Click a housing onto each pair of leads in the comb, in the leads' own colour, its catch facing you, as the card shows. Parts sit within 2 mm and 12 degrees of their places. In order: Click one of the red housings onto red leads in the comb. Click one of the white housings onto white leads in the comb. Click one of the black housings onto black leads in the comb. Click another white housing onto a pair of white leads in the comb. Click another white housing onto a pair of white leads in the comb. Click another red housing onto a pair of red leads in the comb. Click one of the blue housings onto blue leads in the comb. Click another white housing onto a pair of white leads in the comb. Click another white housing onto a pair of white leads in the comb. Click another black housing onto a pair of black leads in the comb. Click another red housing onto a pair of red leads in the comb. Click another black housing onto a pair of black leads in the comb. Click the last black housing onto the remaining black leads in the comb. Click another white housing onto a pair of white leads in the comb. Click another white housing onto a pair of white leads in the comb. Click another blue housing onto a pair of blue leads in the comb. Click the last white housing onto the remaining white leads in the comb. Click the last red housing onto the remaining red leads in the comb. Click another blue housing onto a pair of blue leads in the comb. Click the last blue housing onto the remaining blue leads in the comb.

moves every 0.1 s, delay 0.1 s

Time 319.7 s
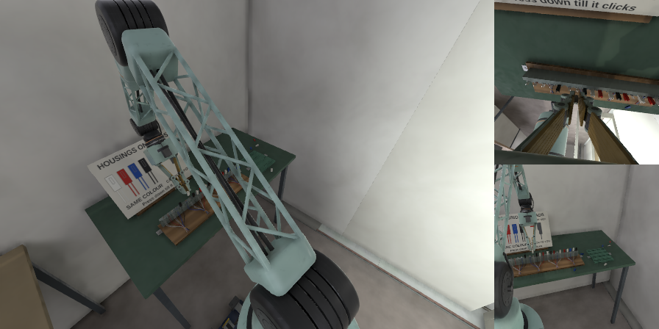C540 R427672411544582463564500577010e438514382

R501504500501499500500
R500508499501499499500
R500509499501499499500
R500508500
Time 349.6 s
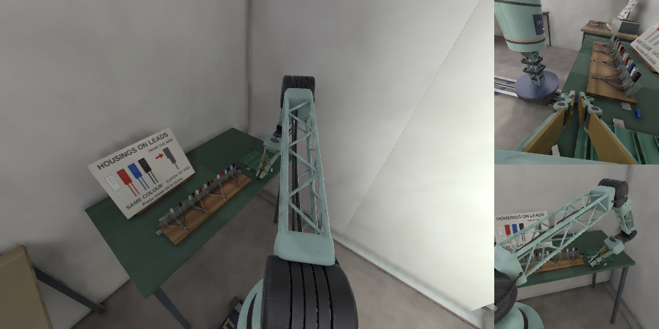C540 R521695461455557432417500555010e548566434

R489476497502508488500
R483476496503512483500
R477475494504515479500
R474476492504516477500
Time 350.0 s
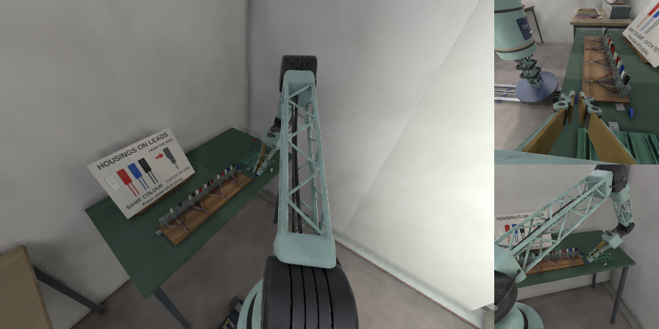C540 R516686459457567439427513567010e545549430

R471478492504516477500
R469481492504516477500
R468483492503516476500
R466484491503517476500
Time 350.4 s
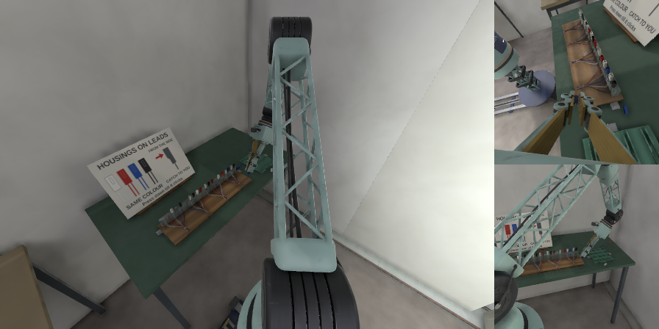C540 R504678456467582452452529583010e532523419

R466486491503516476500
R466488491504516477500
R466490492503517477500
R465491492503517477500
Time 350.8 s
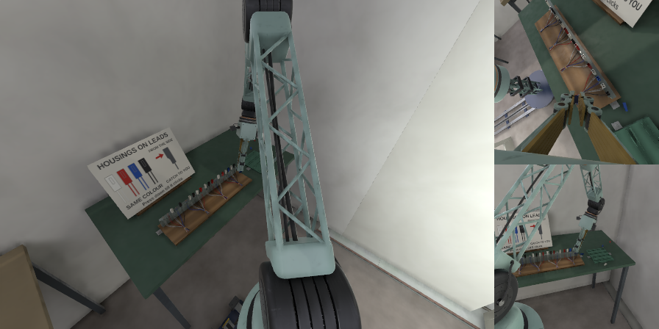C540 R490673452486592462485535592010e513507409

R466492492503516476500
R466494491503516476500
R466495492503517476500
R466497492503517477500
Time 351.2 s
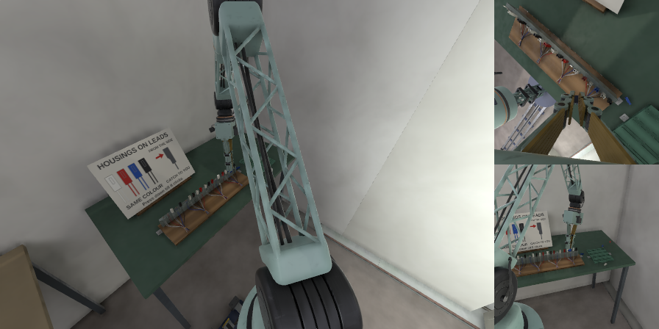C540 R476670449508594468519530593010e493502401

R466498492503517477500
R467500492503517477500
R470502493502515479500
R474504494501513481500
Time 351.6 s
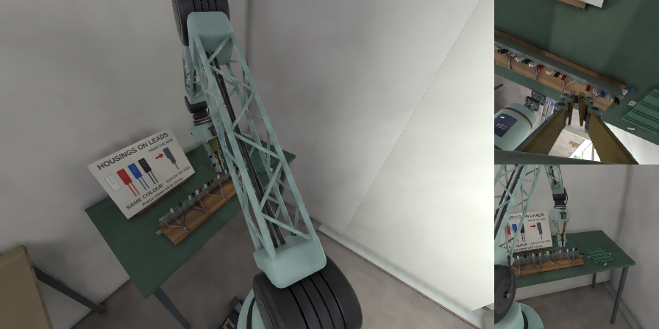C540 R463669446530590468549515586010e474507398

R480505495501511485500
R485507496501509488500
R492508497501506492500
R495508498500504496500
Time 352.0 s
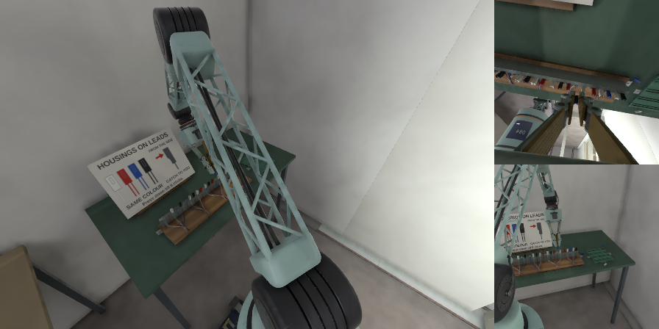C540 R455671444543583464562501578010e460517399

R498505499
R499502500
hold
R500501500500500500500
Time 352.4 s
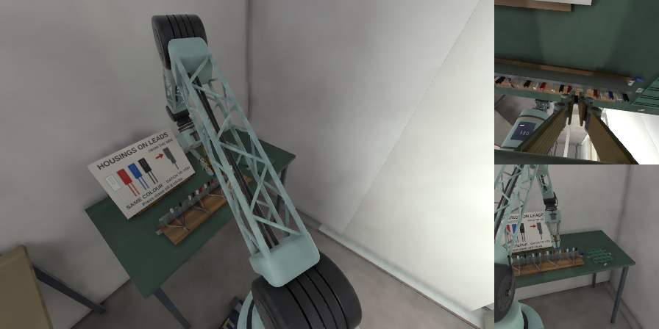C540 R454672444544582463564500577010e458521401

hold
R501504499
R501507499501500500500
R501509500
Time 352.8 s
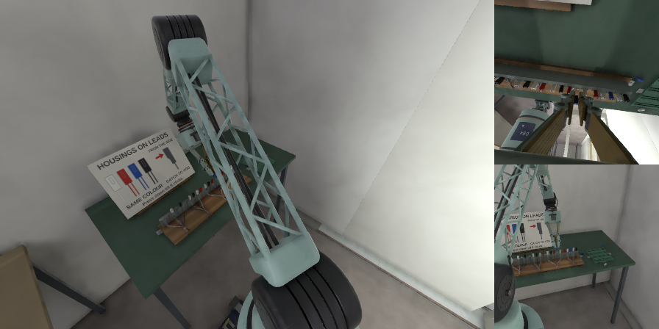C540 R454674443544582463564500577010e458521401

R500508500
R500507500
R499506500500499501500
hold
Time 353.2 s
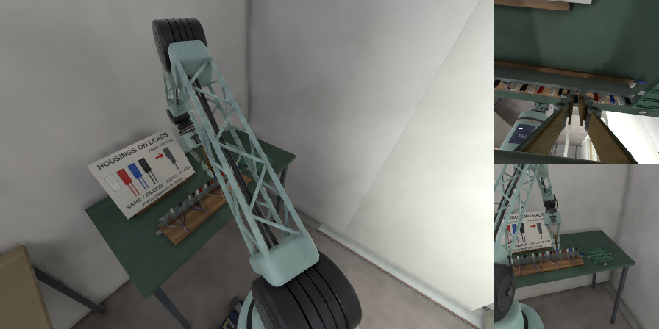C540 R454677443544582464564500577010e457523401

hold
hold
R500505500
R500510500
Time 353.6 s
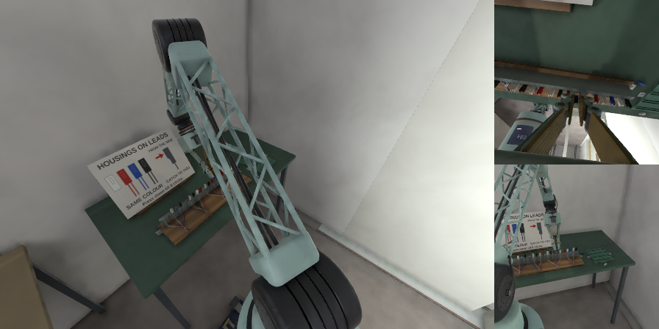C540 R454677443544583464563500577010e457523402

R500513500
R500513500
R500511500
hold
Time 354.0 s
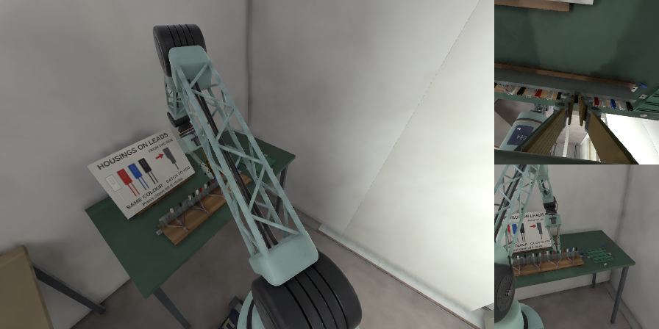C540 R454680444544582463564500577010e456526403

hold
R501502499
R501499500
R501498500
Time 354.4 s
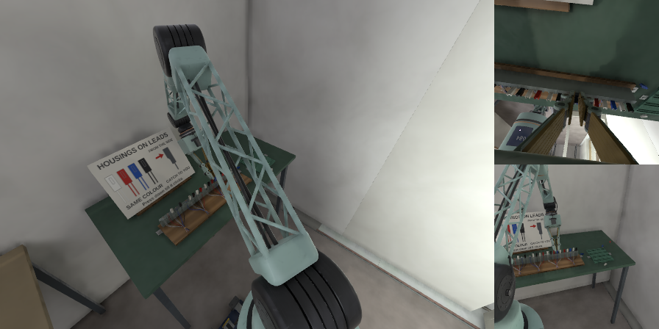C540 R454681443544582464564500577010e456526403

hold
R500498500
hold
R500498500500500499510
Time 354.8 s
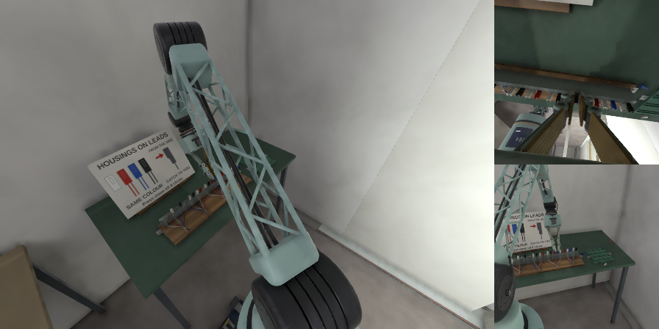C540 R454681443543583464564500577010e457525402

R500498500500500499504
hold
hold
hold
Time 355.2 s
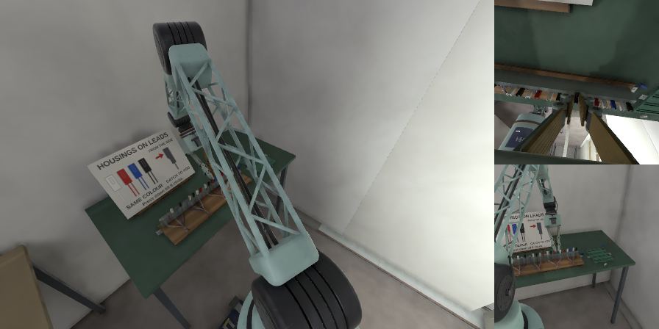C540 R454680443544583464564500577013e457525402

R500497500
R500494500
R500489500
R502487501
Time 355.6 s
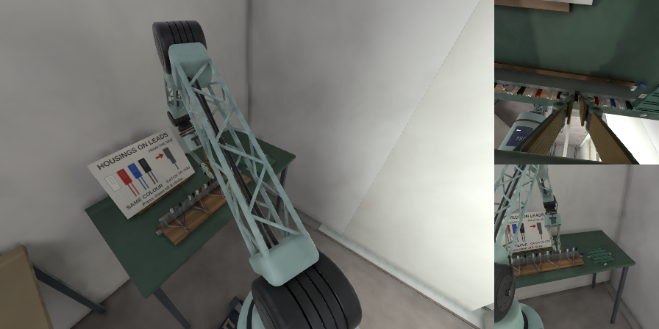C540 R454679443544582464564500577014e457524402

R510485504501499502500
R521484509502498505520
R536486515504495511500
R546490520506493516500
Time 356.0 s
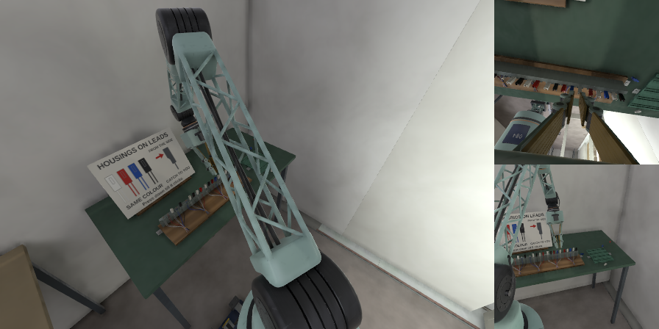C540 R460672446541585467562501579014e461518400

R554495522507491519500
R556497523508490520500
R557501523509490520500
R556502522510491520500
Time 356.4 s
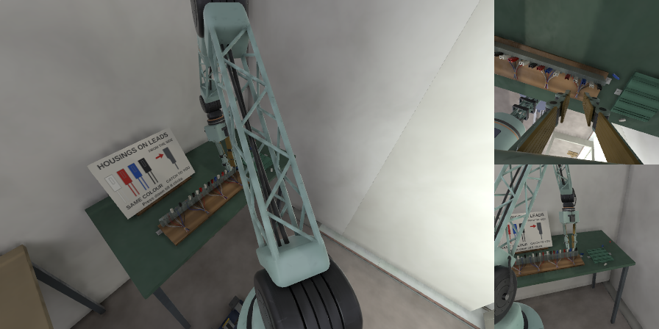C540 R481671455520596479550508586034e484502399

R553504520509491519500
R549505519508492517500
R545507518507492516500
R543508518507493515500
